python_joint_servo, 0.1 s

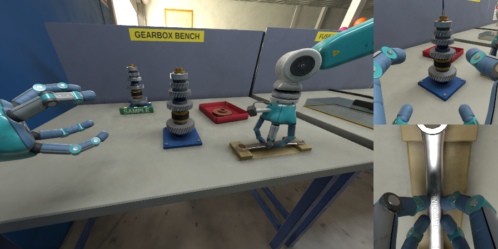R joints 50 91 -74 122 -98 63 -73, 327 -411 32, -3 2 -100, 47 -88 -3, 21, tips 0 -17 121, 16 0 121, 0 17 121, -18 0 122. L joints 33 46 -53 117 -129 4 -44, 438 30 170, 43 -90 -1, -64 -31 70, 90, tips 0 52 123, 51 0 123, 0 -51 124, -51 0 123. Torso joints 437. Base. Camera 158 -41 259, 79 -40 -46, -45 -89 0
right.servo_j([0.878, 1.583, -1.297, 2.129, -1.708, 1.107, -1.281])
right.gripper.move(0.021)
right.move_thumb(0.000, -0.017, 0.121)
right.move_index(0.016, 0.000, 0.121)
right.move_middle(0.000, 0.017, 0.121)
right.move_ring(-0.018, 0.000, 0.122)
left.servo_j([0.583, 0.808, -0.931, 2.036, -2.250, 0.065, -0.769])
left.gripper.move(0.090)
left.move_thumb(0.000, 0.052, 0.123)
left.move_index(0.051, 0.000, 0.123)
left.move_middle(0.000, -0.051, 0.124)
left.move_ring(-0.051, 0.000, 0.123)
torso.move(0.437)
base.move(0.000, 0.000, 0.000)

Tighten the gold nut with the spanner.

right.servo_j([0.879, 1.584, -1.297, 2.145, -1.736, 1.114, -1.254])
right.gripper.move(0.043)
right.move_thumb(0.000, -0.035, 0.123)
right.move_index(0.035, 0.000, 0.123)
right.move_middle(0.000, 0.035, 0.123)
right.move_ring(-0.034, 0.000, 0.123)
left.move_index(0.052, 0.000, 0.123)
left.move_ring(-0.052, 0.000, 0.123)
